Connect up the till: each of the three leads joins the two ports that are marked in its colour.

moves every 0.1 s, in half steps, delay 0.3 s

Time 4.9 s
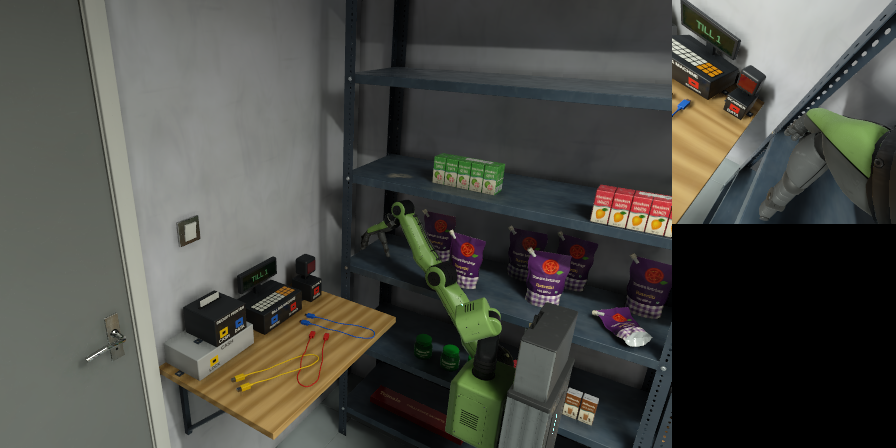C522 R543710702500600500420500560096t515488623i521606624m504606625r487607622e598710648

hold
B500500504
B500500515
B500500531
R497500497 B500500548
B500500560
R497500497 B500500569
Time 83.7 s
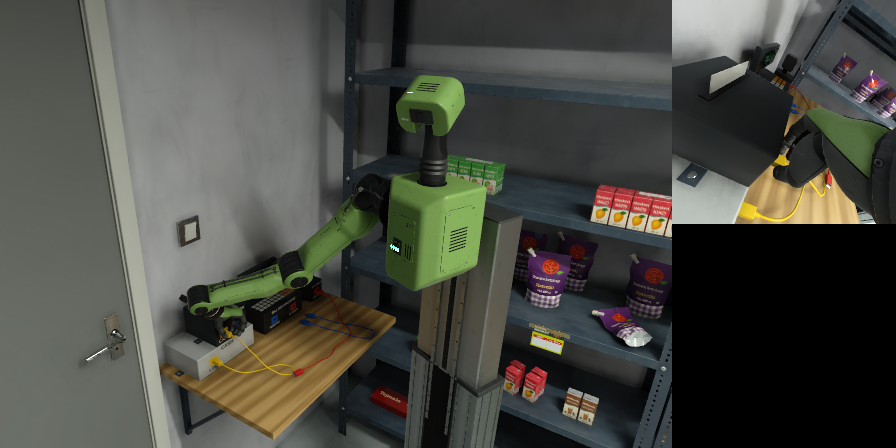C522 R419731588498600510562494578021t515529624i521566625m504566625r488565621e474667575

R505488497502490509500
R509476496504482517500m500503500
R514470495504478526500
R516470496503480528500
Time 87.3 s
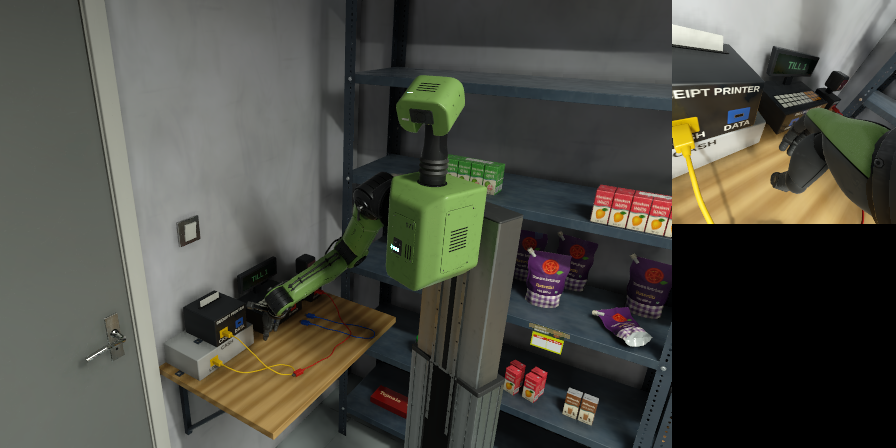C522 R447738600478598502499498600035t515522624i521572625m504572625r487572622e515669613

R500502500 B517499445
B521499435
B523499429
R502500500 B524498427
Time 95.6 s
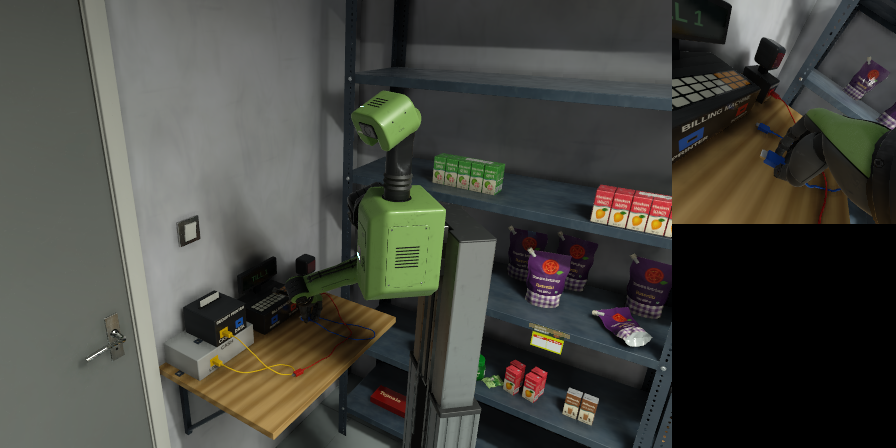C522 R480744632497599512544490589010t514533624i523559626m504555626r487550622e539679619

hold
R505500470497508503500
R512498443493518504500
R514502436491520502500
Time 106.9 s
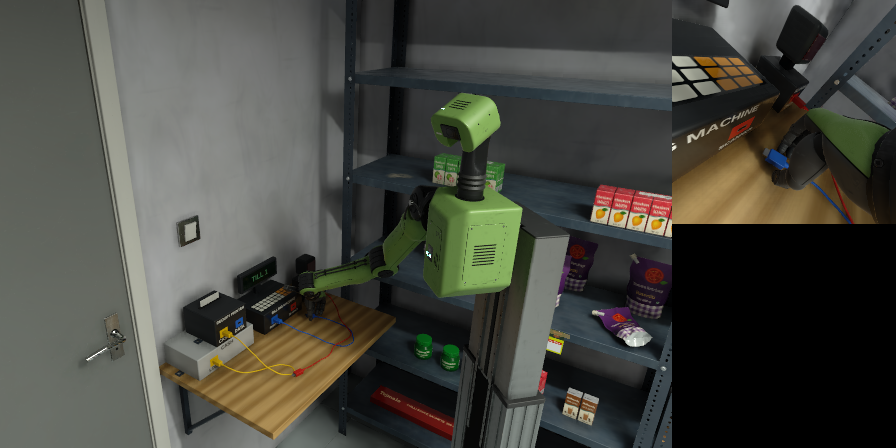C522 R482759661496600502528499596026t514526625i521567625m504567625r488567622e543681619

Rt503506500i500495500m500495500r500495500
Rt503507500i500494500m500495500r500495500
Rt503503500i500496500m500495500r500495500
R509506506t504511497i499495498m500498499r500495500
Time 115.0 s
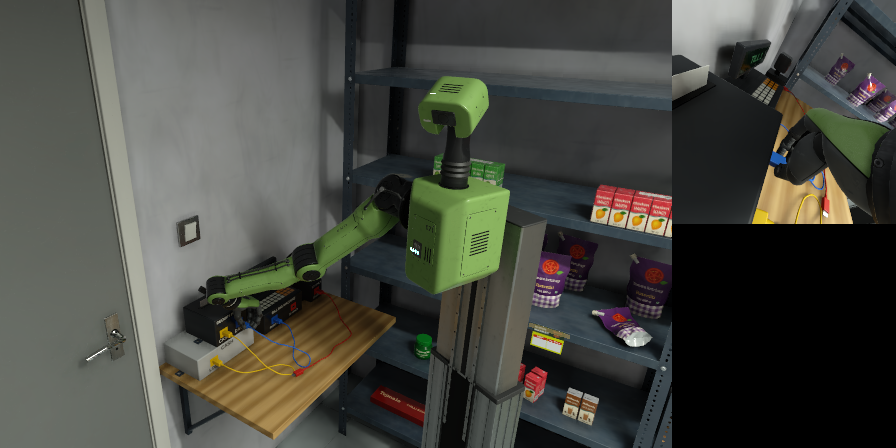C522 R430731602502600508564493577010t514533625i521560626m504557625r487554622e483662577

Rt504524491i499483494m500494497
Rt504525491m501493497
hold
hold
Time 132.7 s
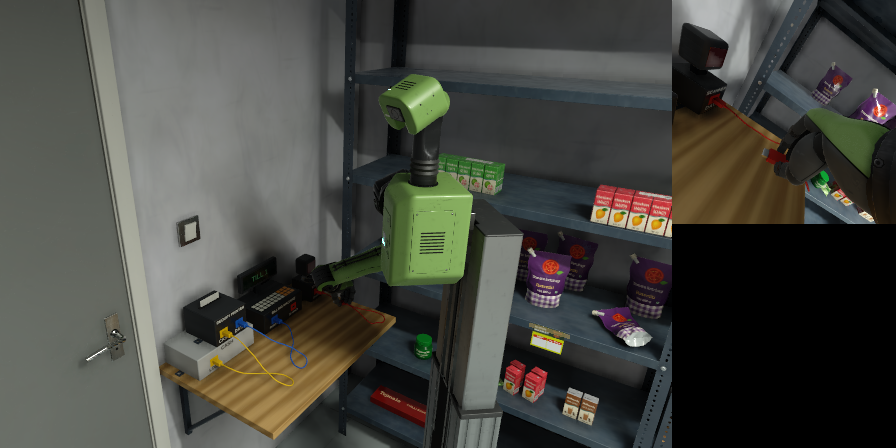C522 R507736643509598519555479581011t516537623i521564626m504561625r487558622e559668622

R478522497497508505500
R492508498
hold
R500500500500500500500
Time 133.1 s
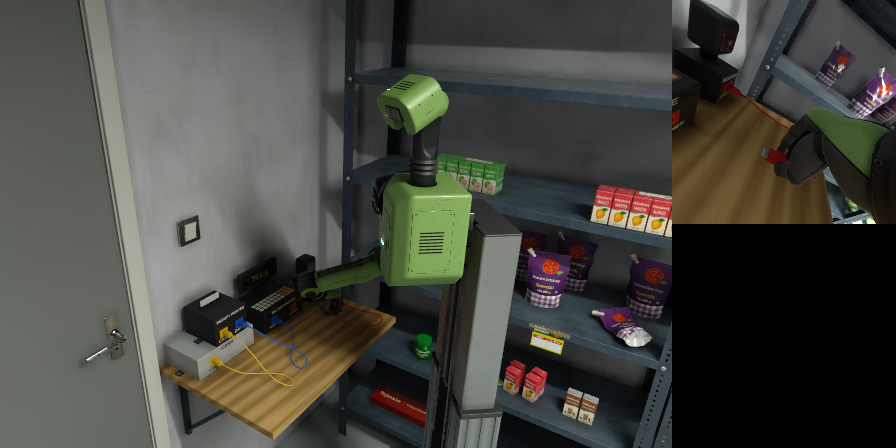C522 R497745642506599513564486575011t516537623i521564626m504561625r487558622e548675615

hold
hold
R473508518
R443518539498502501500
R423520551495502503500
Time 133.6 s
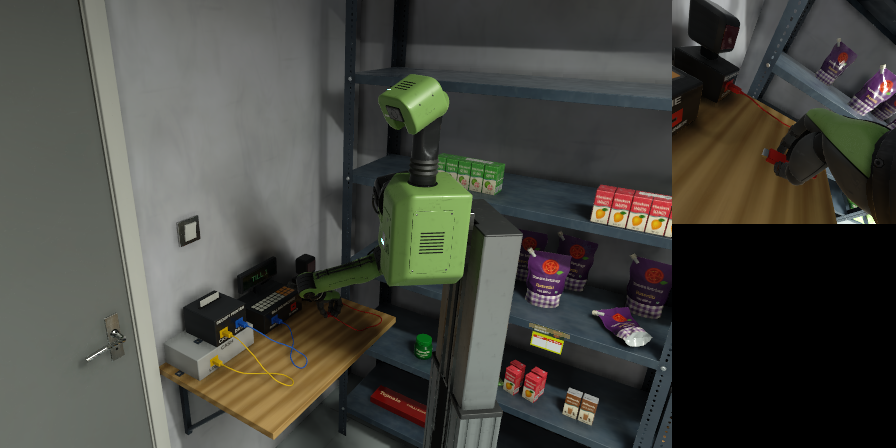C522 R497746642505599513565487575011t516537623i521564626m504561625r487558622e547676614

R423518551493502502500
R426512549493502502500
R431506546491502504500
R445502538493502504500
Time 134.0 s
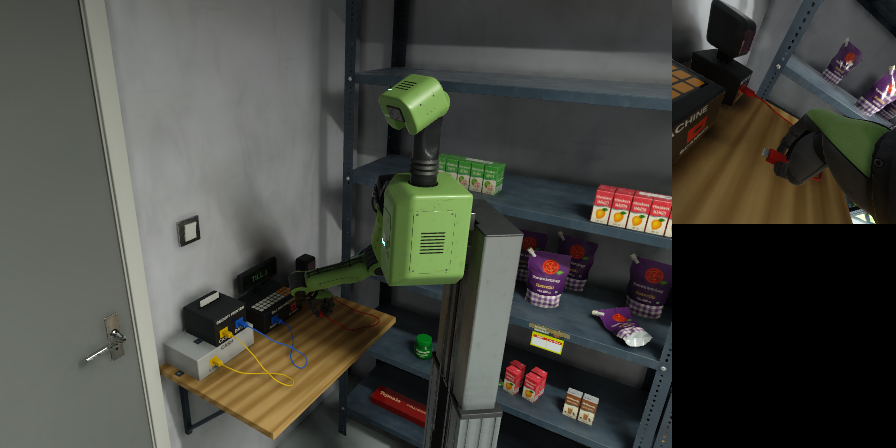C522 R487749648504599511566489574011t516537623i521564626m504561625r487558622e536676613

R465500526495500503500
R479498517497500503500
R487498511
R492498508500500502500
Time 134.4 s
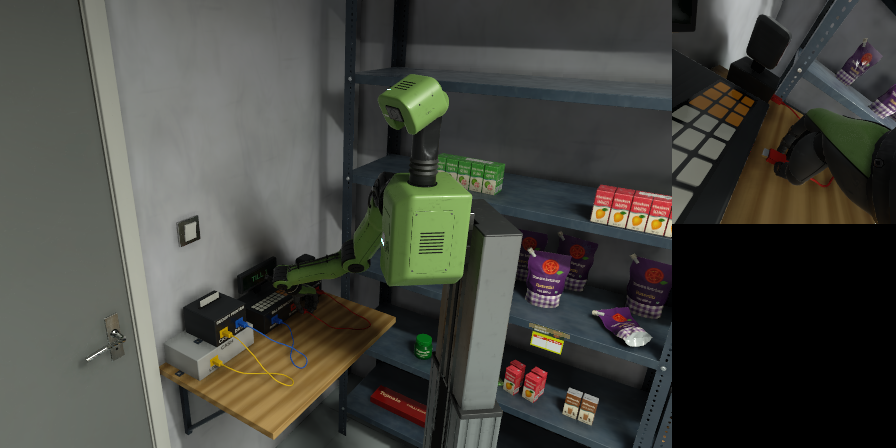C522 R473751657503600505567495574011t516537623i521564626m504561625r487558622e518673612

R492500506
R493500504500500502500
R491498504
hold
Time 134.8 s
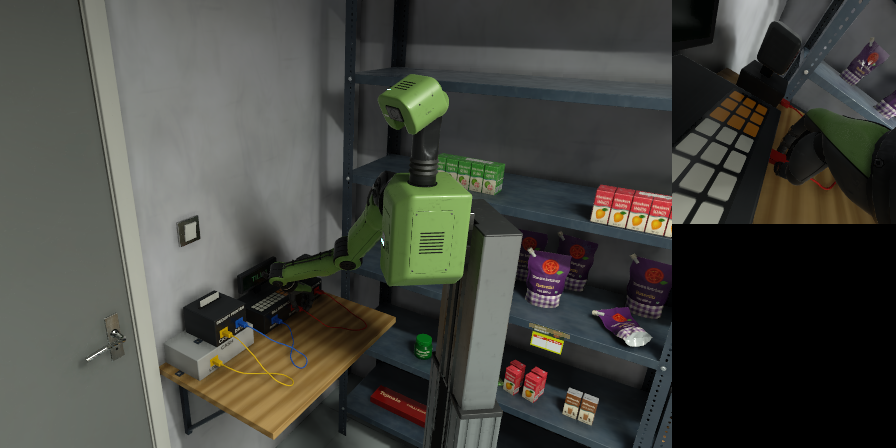C522 R470751660501600503567497574011t516537623i521564626m504561625r487558622e513671612

hold
R493498502501498502500
hold
hold
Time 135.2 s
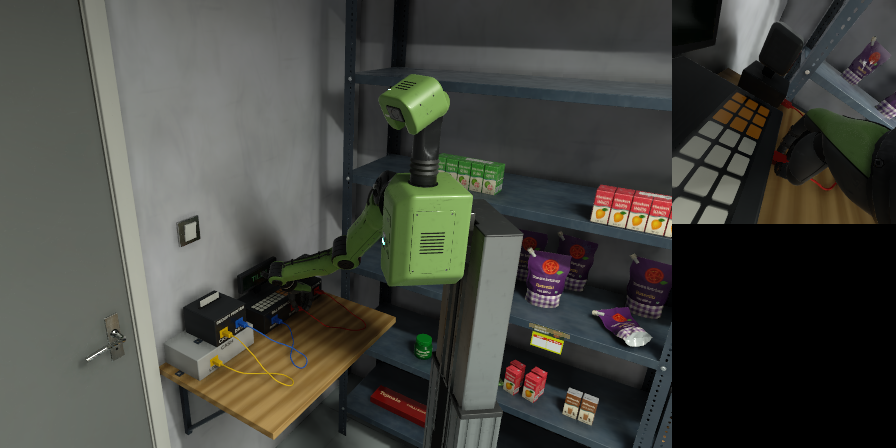C522 R469751660501600502567498574011t515537623i521564626m504561625r487558622e512670612

R489498503500500502500
R486498505
hold
hold
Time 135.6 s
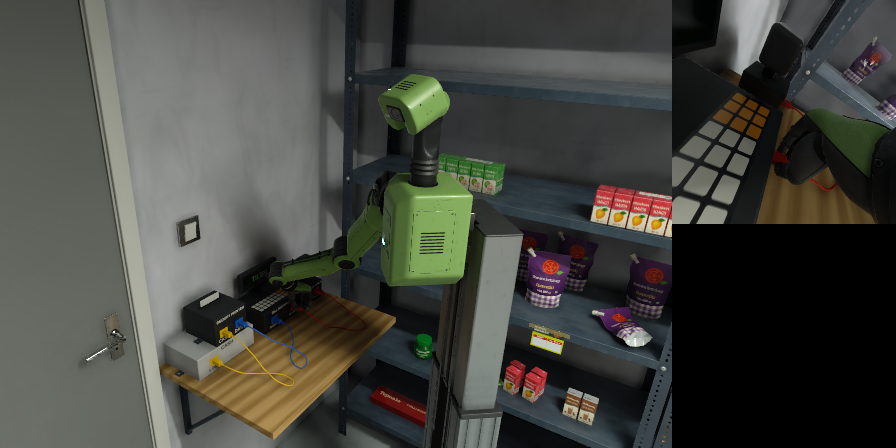C522 R469751660500600503567498574011t515537623i521564626m504561625r487558622e512670612

R484498504501498504500
R481496503
R481496503
hold
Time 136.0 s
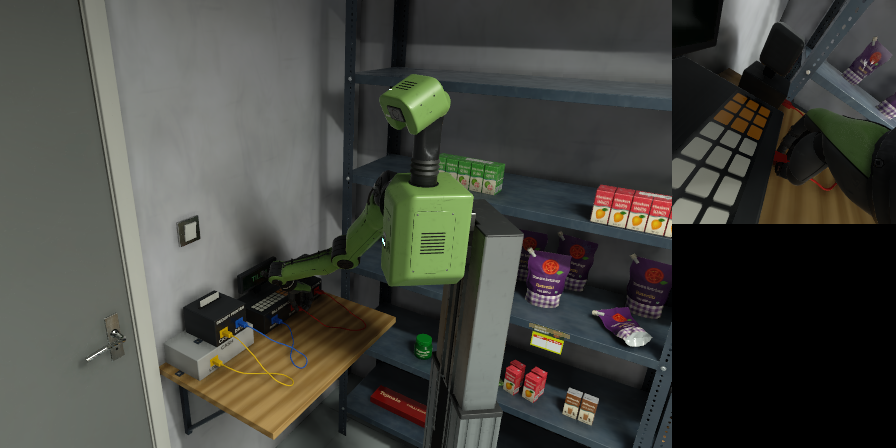C522 R469751660500600502567498574011t515537623i521564626m504562625r487559622e511670612

hold
R476498506499498504500
R471496507499498506500
R467496508500498508500
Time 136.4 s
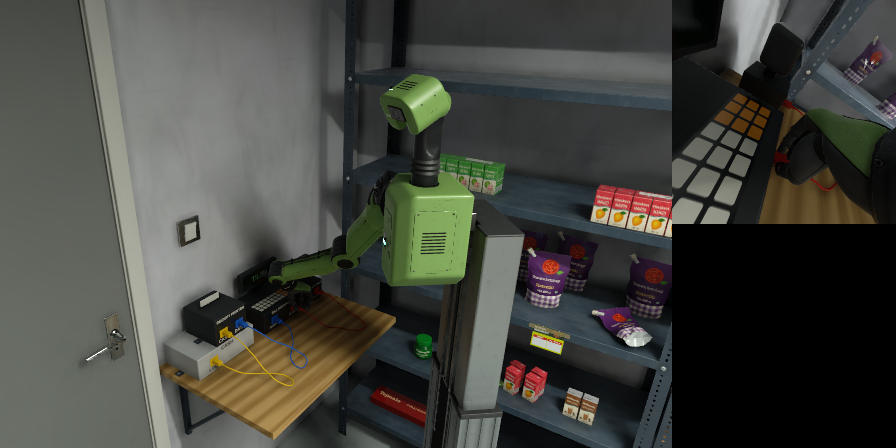C522 R469751660500600502567498574011t514538623i521564626m504562625r487559622e511670612

R463496509500496510500
R462496511
hold
R465494508
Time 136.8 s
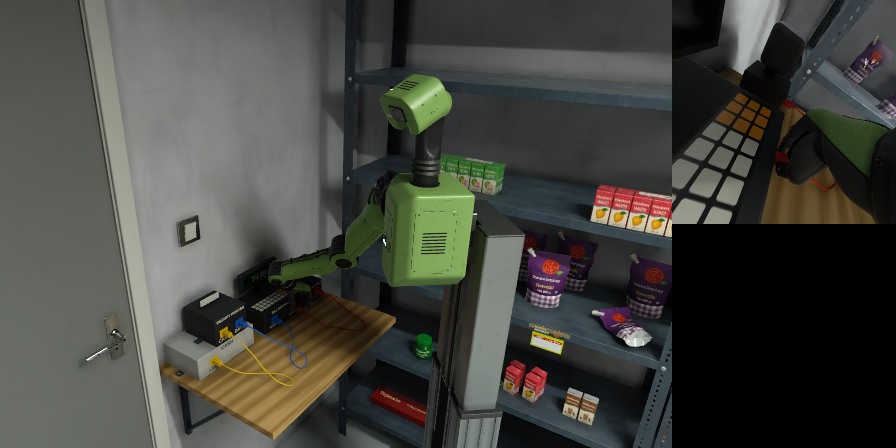C522 R468751660500600501568499574011t514538623i521565626m503563625r487559622e509669612

hold
hold
hold
R465494510
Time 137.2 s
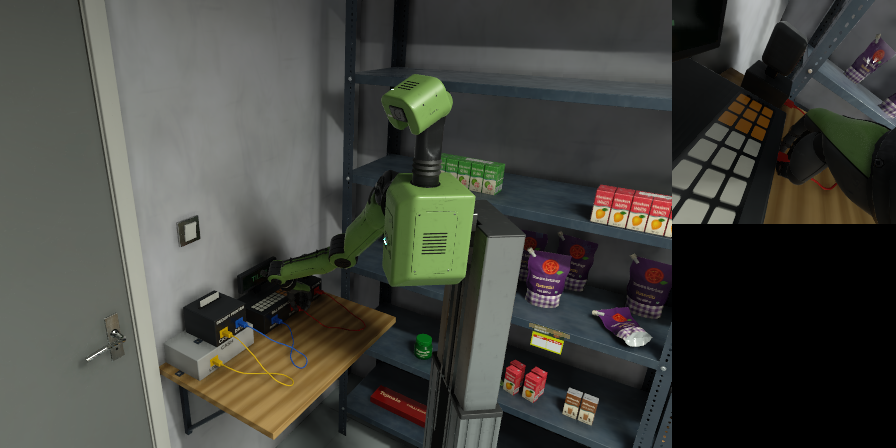C522 R468751661499600501568500574011t513539623i521565626m503564625r487560622e509669612

R462494511
R458492510
R458492510
hold
R467496508500496508500i499482494m502491497r501495498
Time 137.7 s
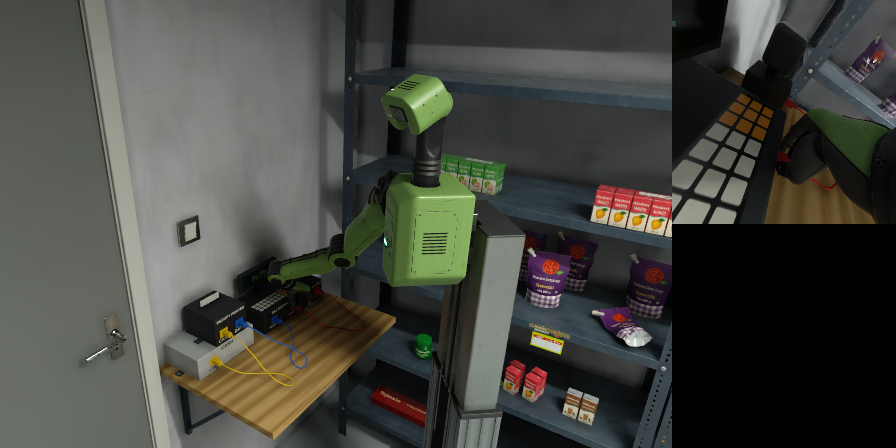C522 R468751661499600501568500574011t513539622i521566626m502564625r487560622e508669612

R467496508
hold
hold
R476496504503496505500
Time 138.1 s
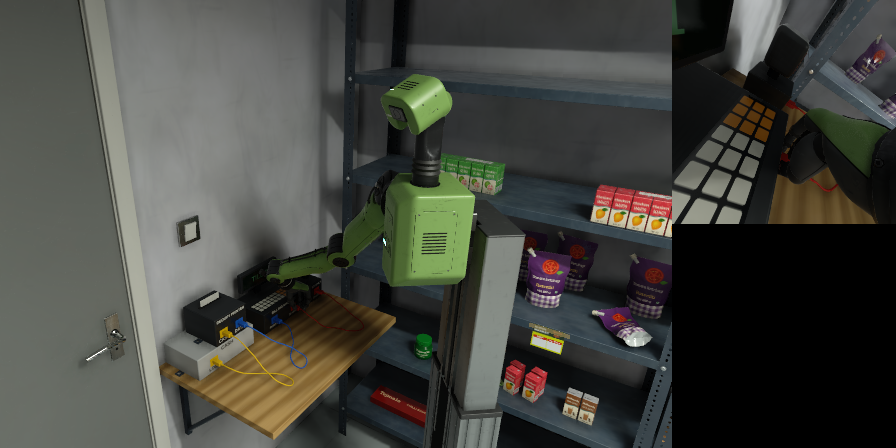C522 R467751661499600501568501574011t514540622i520567626m502564625r487560622e507668612

R485498502503498503500
R495500503502498500500
R504500501502498499500
R507500498
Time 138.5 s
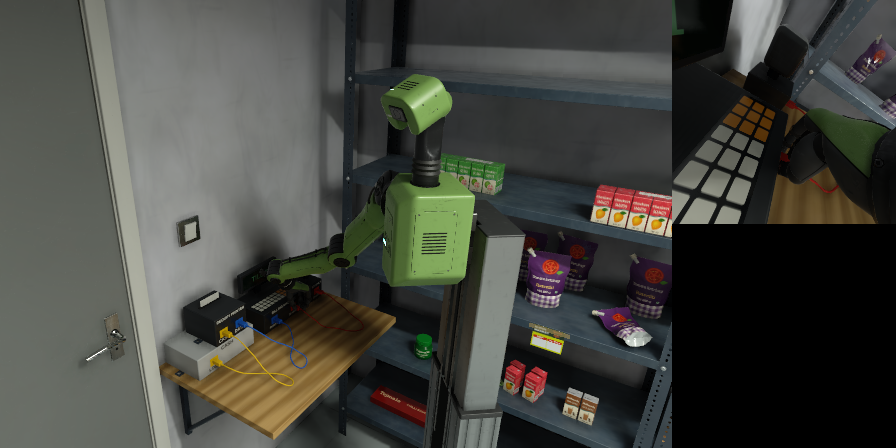C522 R467751661498600501567500574011t514540622i520566626m502564625r487560622e508668612

R510500494502500499500
R510500494
hold
hold
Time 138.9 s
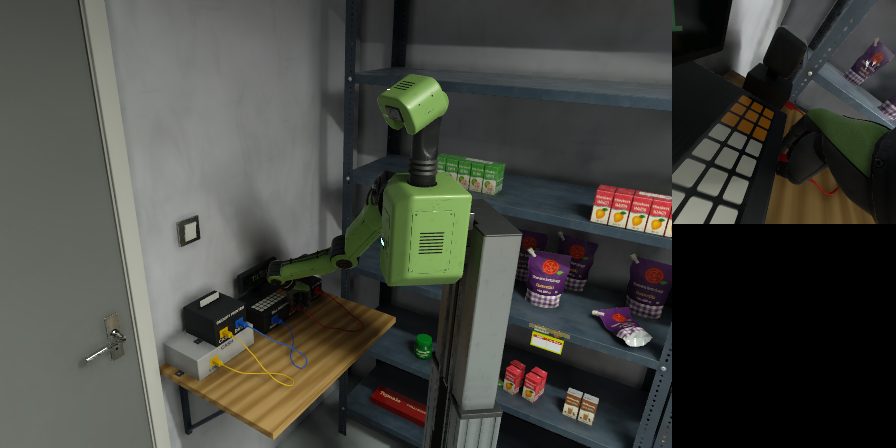C522 R467751661500600503567498575010t515538623i521565626m504562625r487558621e511670612

R502500499
R498500501498502500500t501518493
Rt501512496i500489497m500497499r500502500
R498500500500500500500t500499500i500498499m500503500r500507501
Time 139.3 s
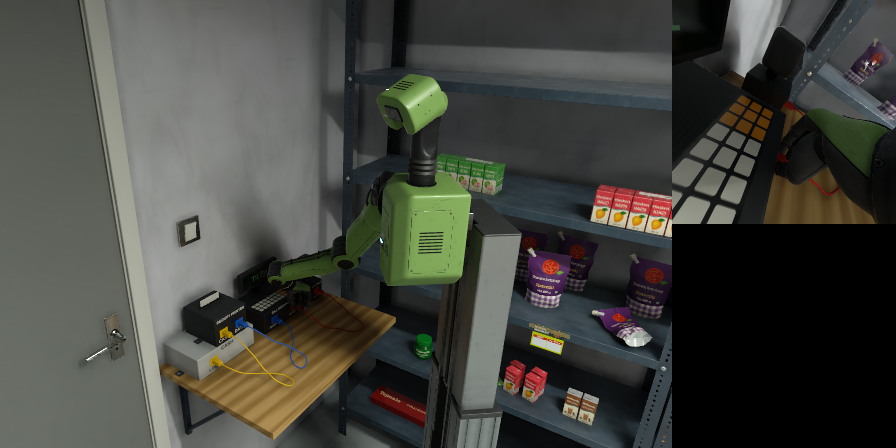C522 R468751661500600503567498575010t516537623i521564626m504561625r488557621e512670612

Rt499490501i500503499m500506500r500511501
Rt499488501i500504499m500507500
Rt500489501i500503500m500506501
Rt500495500
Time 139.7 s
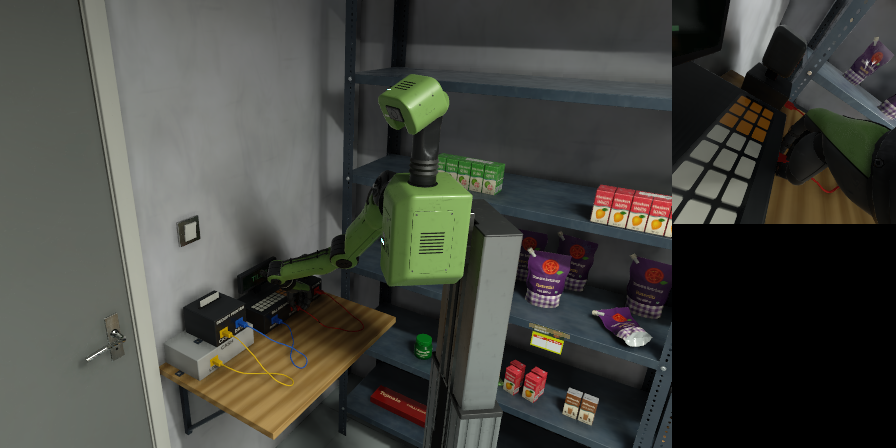C522 R468751661500600502567499574013t516536623i521565626m504562625r487561621e511669612

Rt500499500m501500500
R500494498502500500500t500497500i500503500m500503500r500504500
R508470492507500498500i500504500
R520442485512498493500
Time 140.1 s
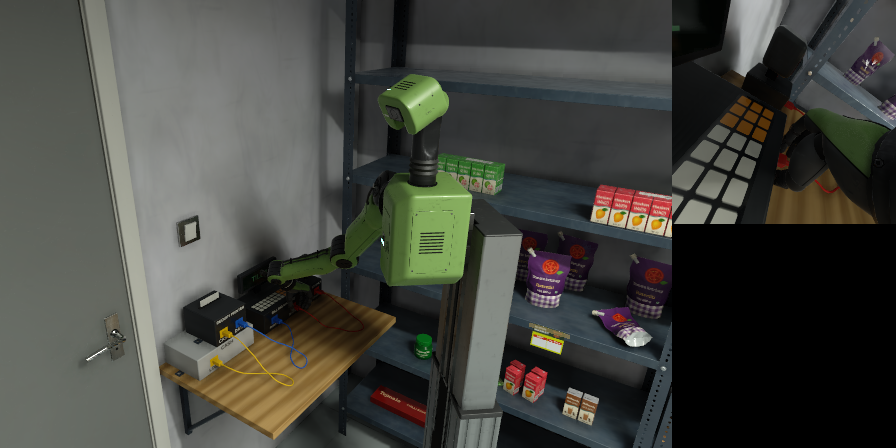C522 R468751661500600502567499574029t515525624i521568625m504569625r487568622e511669612

R535430476516496494500
R547434470517496496500t500496500i500503500m500503500r500504500
R552442464516494500500t500489500i500511500m500511500r500511500
R553446460515492500500t500489500
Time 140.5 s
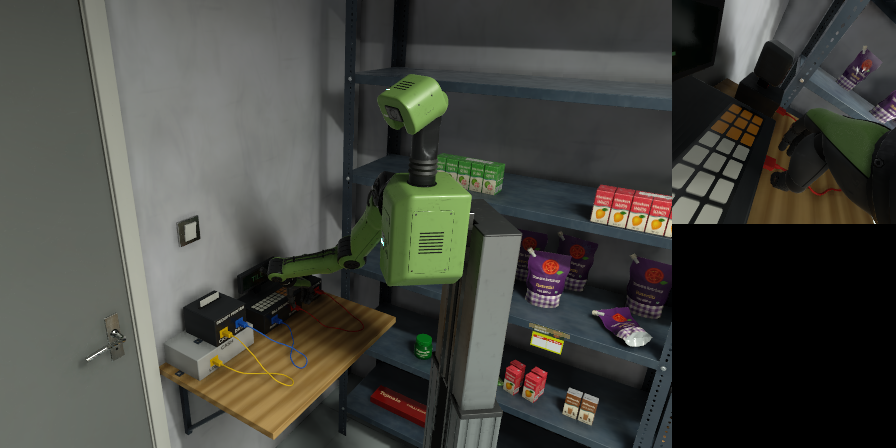C522 R470743659502600508566493575035t515522624i521572626m504572626r487572622e517671614

R552448457513492499500
R550454459508494500500
R532470473
hold
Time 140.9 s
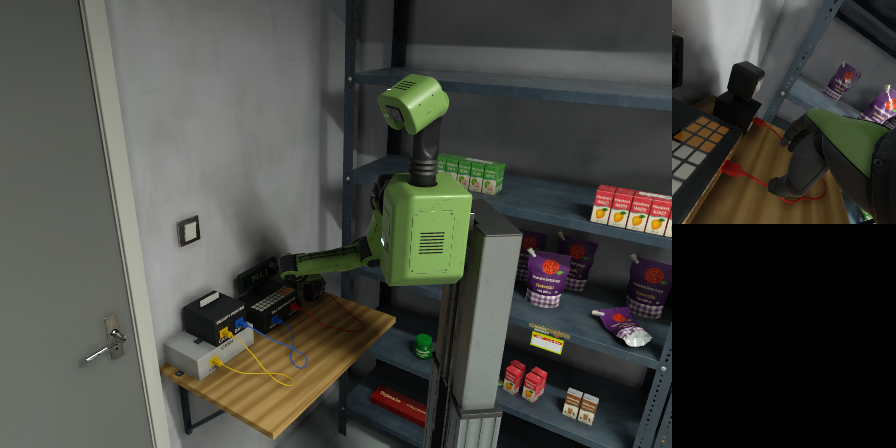C522 R480731652501598519563484576054t515512624i521582626m504581626r487582622e534672619

R500500498500500498500
R498502500
R500500500500500500500
hold
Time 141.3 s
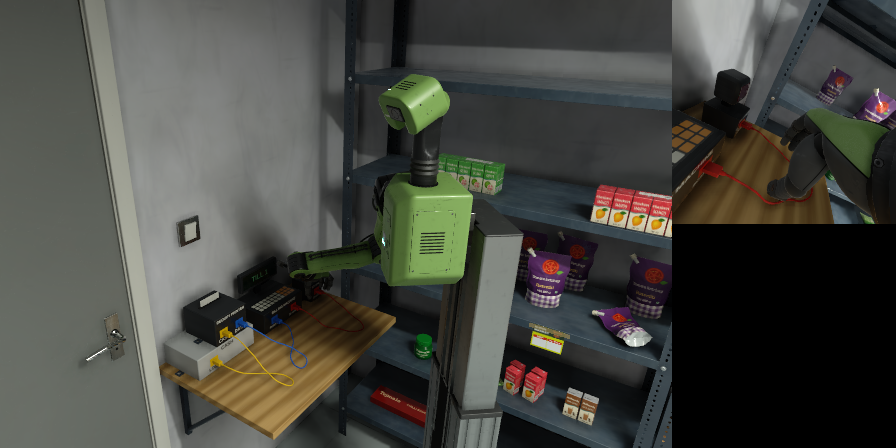C522 R486726648501597522561482577057t515511624i521583626m504583626r487583622e542670622

hold
hold
hold
hold
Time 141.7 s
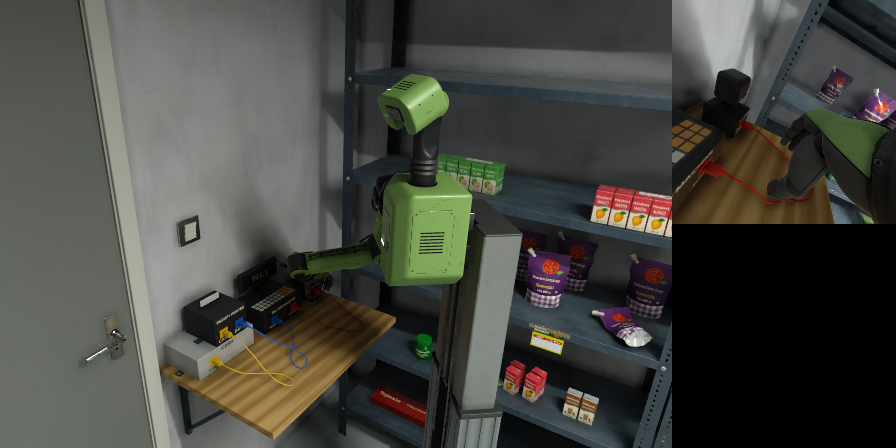C522 R486726648501597522561482577057t515511624i521583626m504583626r487583622e542670622

hold
hold
hold
hold
hold
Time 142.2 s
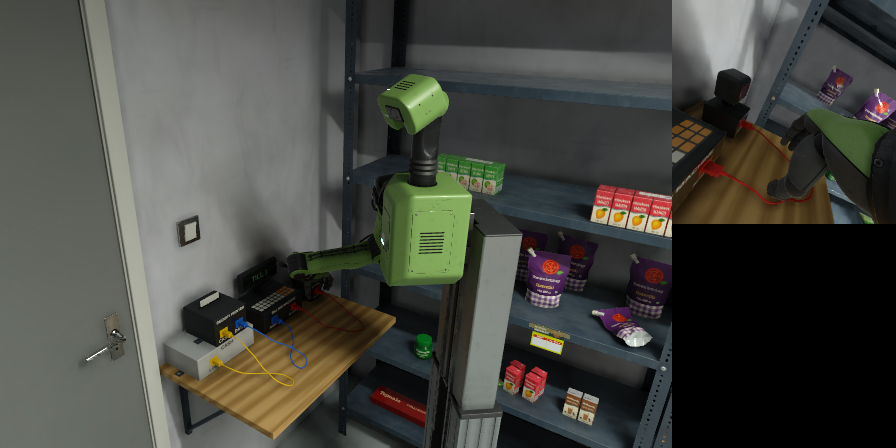C522 R486726648501597522561482577057t515511624i521583626m504583626r487583622e542670622

hold
hold
hold
hold
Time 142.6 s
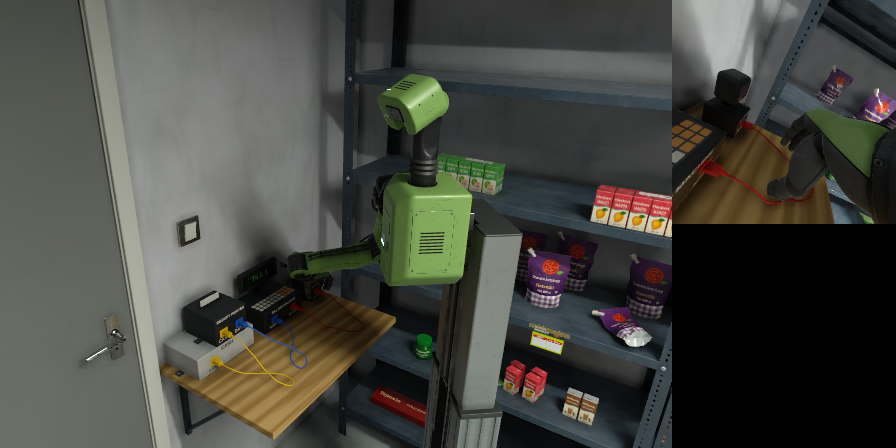C522 R486726648501597522561482577057t515511624i521583626m504583626r487583622e542670622

done
